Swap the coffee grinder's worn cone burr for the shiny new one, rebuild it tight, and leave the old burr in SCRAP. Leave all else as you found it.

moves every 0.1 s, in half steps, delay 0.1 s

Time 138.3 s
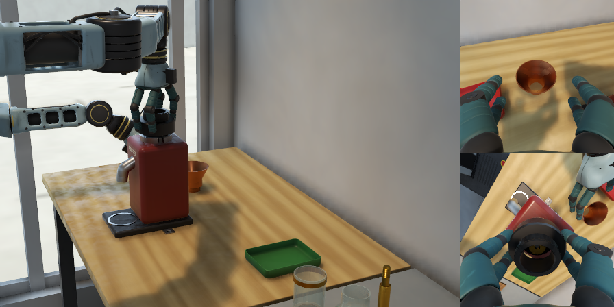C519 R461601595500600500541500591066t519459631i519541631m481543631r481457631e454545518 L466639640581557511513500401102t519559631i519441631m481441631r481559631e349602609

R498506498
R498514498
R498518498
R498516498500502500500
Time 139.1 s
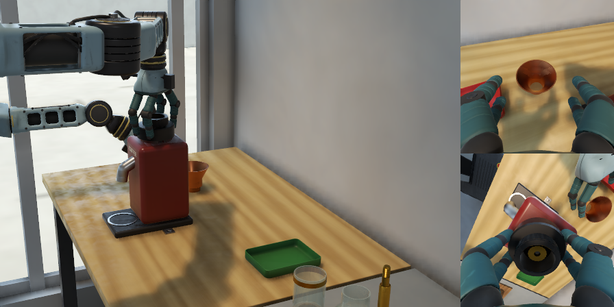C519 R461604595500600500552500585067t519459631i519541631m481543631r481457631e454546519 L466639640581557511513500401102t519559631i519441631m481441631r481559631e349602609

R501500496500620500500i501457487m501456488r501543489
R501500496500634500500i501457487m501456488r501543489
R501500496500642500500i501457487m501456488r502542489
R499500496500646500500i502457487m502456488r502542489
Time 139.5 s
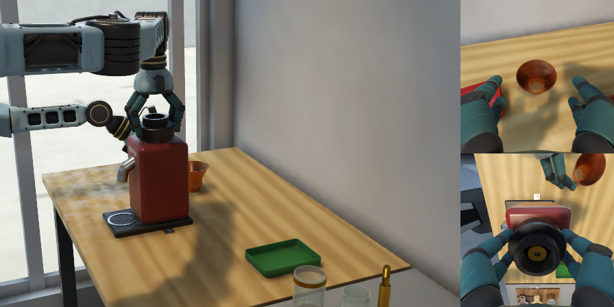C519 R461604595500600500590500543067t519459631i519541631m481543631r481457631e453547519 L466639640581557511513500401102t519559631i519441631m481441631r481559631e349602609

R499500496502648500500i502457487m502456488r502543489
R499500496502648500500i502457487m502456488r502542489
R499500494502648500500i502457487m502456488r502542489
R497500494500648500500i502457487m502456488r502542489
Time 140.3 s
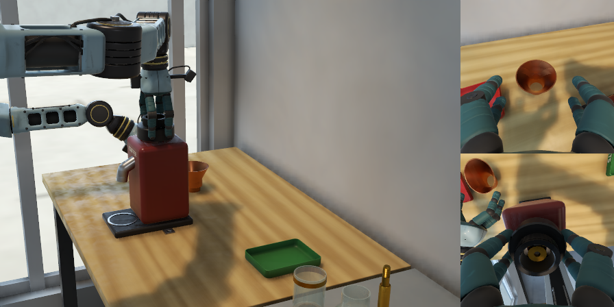C519 R462604595500600500520500402067t519459631i519542631m481543631r481457631e453547519 L466639640581557511513500401102t519559631i519441631m481441631r481559631e349602609

R495500497500646500500i502457487m502456488r502542489
R495500497500648500500i502457487m502456488r502542489
R496500499500648500500i502457487m502456488r502542489
R496500499500648500500i502457487m502456488r502542489
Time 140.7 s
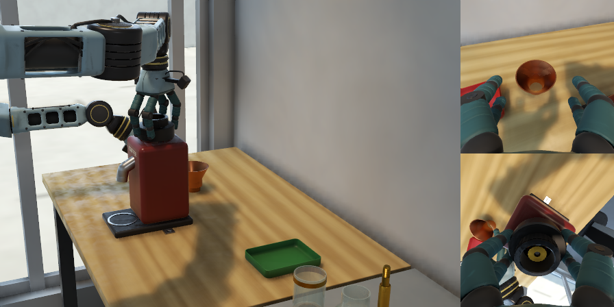C519 R462604595500600500439500421067t519459631i519542631m481543631r481457631e454548518 L466639640581557511513500401102t519559631i519441631m481441631r481559631e349602609

R496500499500648500500i502457487m502456488r502542489
R496500501500646500500i502457487m502456488r502542489
R496500501500646500500i502457487m502456488r502542489
R498500500500646500500i502457487m502456488r502542489
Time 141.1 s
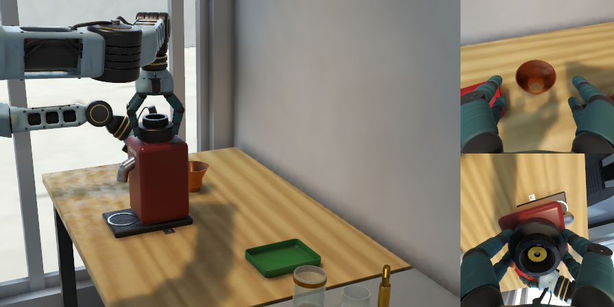C519 R461605595500600500400500494067t519459631i519542631m481543631r481457631e454549518 L466639639581557511513500401102t519559631i519441631m481441631r481559631e349602609

R498500500500648500500i502457487m502456488r502542489e496514503
R498500500500644500500i502457487m502456488r502542489
R498500500500630500500i502457487m502456488r502542489
R500500500500610500500i502457487m502456488r502542489
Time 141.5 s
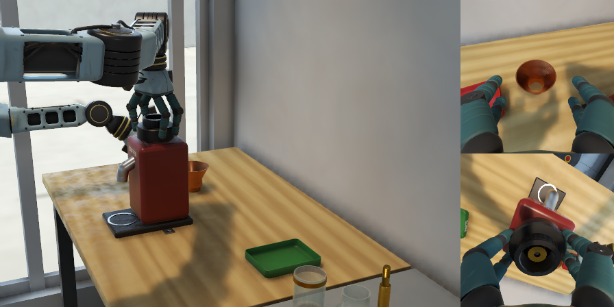C519 R461605595500600500429500570067t519459631i519542631m481543631r481457631e454550518 L466639640581557511513500401102t519559631i519441631m481441631r481559631e349602609

R500500500500572500500i502457487m502456488r502542489
R500500500500538500500i502457487m502456488r503542489
Ri502457487m502456488r503542489
Ri503457487m503456488r503542489
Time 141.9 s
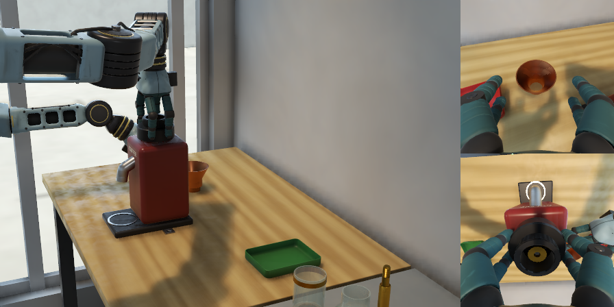C519 R461605595500600500462500593067t519459631i519541631m481543631r481457631e453551518 L466639640581557511513500401102t519559631i519441631m481441631r481559631e349602609

Ri503457487m503456488r503542489
Ri503457487m503456488r503542489
Rt499514499i501477497m501477498r501522498
R500500500500498500500t500501500i500501500m500501500r500501500
R500500500500488500500t500498500i500502500m500502500r500498500
R502500498500472500500t500496500i500504500m500504500r500496500
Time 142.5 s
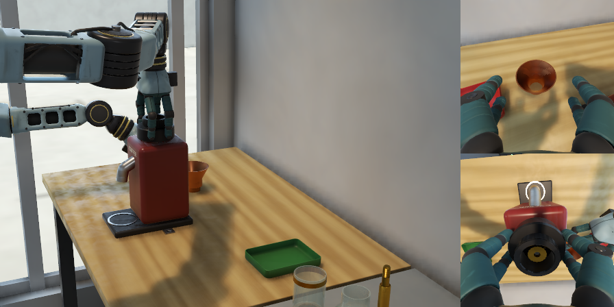C519 R461605595500600500463500593070t519457631i519543631m481545631r481456631e453551519 L466639640581557511513500401102t519559631i519441631m481441631r481559631e349602609

R502500498500448500500t500492500i500507500m500507500r500493500
R502498498500422500500t499492500i500507500m500507500r500493500
R500498498500398500500t499495500m500503500r500497500
R498496498500378500500t499499500i500502500
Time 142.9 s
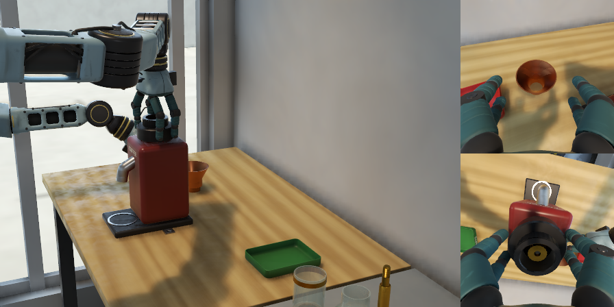C519 R462605595500600500441500581082t519450631i519549631m481550631r481450631e453551518 L466639640581557511513500401102t519559631i519441631m481441631r481559631e349602609

R498498498500368500500
R498498498500362500500
R498500498500362500500
R498498498500362500500
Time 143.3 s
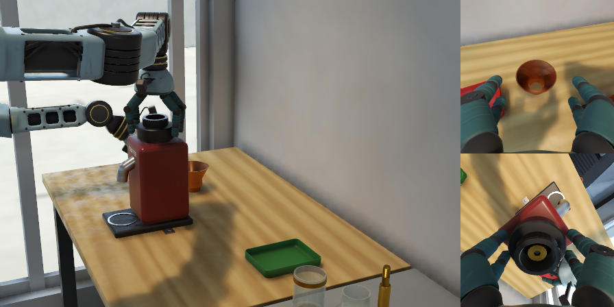C519 R461605595500600500402500521085t518449631i519551631m481551631r481449631e453550519 L466639640581557511513500401102t519559631i519441631m481441631r481559631e349602609

R498498498500362500500
R500498498502360500500
R500498498502360500500
R499498496502360500500
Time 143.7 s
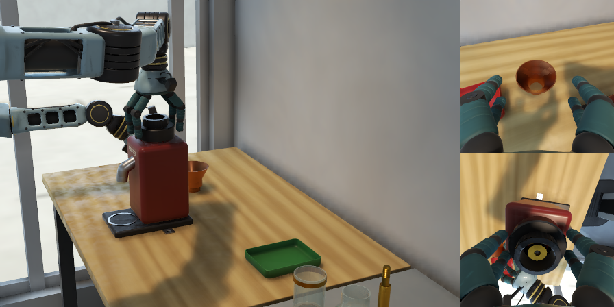C519 R461605595499600500423499436085t518449631i519551631m481551631r481449631e453549519 L466639640581557511513500401102t519559631i519441631m481441631r481559631e349602609

R497500496500362500500
R497500496500362500500
R498500498500360500500
R498498498500360500500
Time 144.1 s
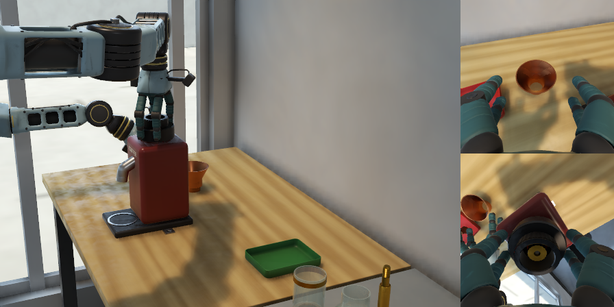C519 R461605595499600500493500400085t518449631i519551631m481551631r481449631e453548519 L466639640581557511513500401102t519559631i519441631m481441631r481559631e349602609

R500498498502360500500
R500498498502362500500
R500498498502362500500
R498498498500362500500
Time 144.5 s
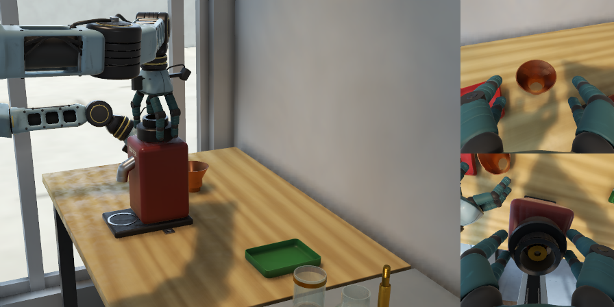C519 R461605595500600500567500426085t518449631i519551631m481551631r481449631e453548519 L466639640581557511513500401102t519559631i519441631m481441631r481559631e349602609

R498498498500368500500
R498500498500384500500
R499500496500414500500
R499500496500450500500
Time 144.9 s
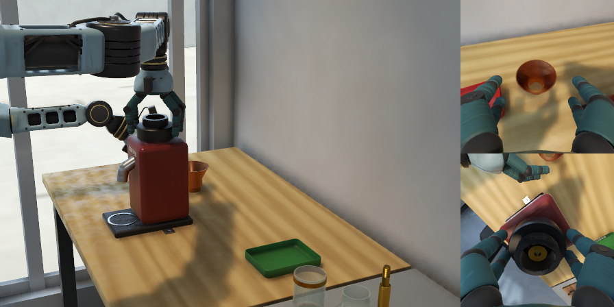C519 R461605595500600500599500490085t518449631i519551631m481551631r481449631e453547519 L466639640581557511513500401102t519559631i519441631m481441631r481559631e349602609

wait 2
R498498498
hold
Rt500507500i500494500m500494500r500506500
Rt500513500i500488500m500488500r500512500
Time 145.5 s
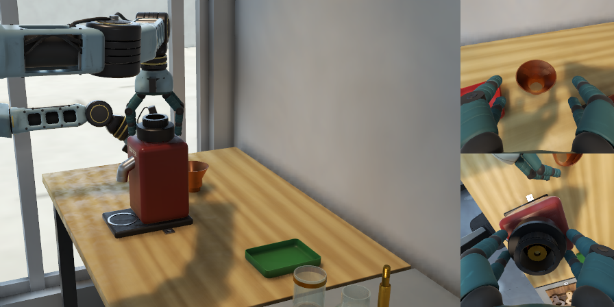C519 R461605595500600500600500505085t518449631i519551631m481551631r481449631e453547519 L466639640581557511513500401102t519559631i519441631m481441631r481559631e349602609

R500498498500506500500t500513500m500488500r500512500
R500498498500528500500t500501500i500495500m500495500r500505500
R500498498500558500500t500510500i500485500m500485500r500514500
R500498498502594500500t500522498i500469496m500468496r500530496
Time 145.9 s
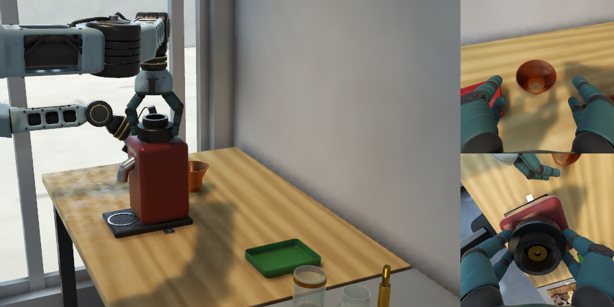C519 R461605595500600499600500500072t518456631i519544631m481545631r481456631e453547519 L466639640581557511513500401102t519559631i519441631m481441631r481559631e349602609

R498498498502622500500t500531494i500457489m500456489r500543489
R498498498500638498500
R498498498500646500500
R500498498500648500500
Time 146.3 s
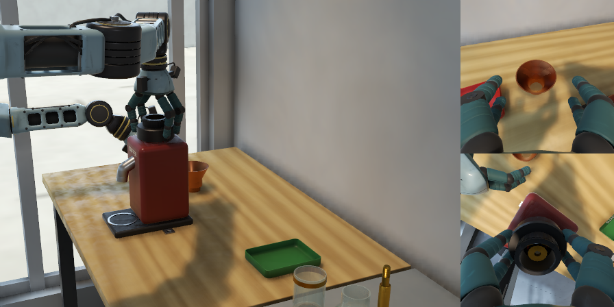C519 R461605595500600500581500442068t519458631i519543631m481543631r481458631e453547519 L466639640581557511513500401102t519559631i519441631m481441631r481559631e349602609

R499498496500648500500t499528495r500541490
R497498496500648500500
R497498496500646500500
R497498496500646500500
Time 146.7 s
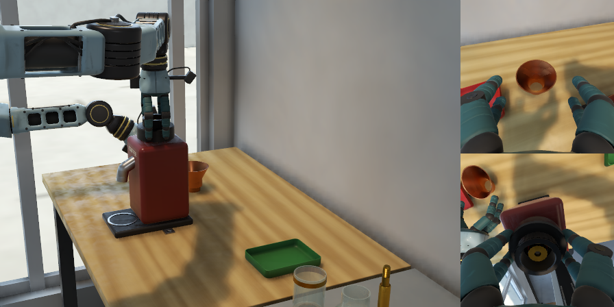C519 R461605595500600500520500402068t519459631i519543631m481543631r481458631e453548519 L466639640581557511513500401102t519559631i519441631m481441631r481559631e349602609

R497498496500646498500
R497498496500648498500
R498498498500648500500
R498498498500648500500
